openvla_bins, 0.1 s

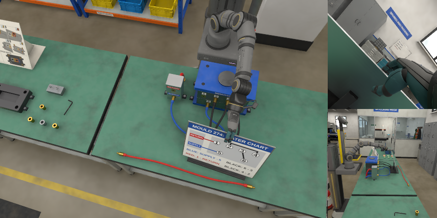R 279 118 1029, -8 74 67, -33 62 -71, 33, tips 12 16 105, 18 62 105, 3 63 105. Base. Camera 1268, -7 -40 -91

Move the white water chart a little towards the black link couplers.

128 128 128 128 128 128 72 128 129 128 128 127 128 128 127 128 128 128 128
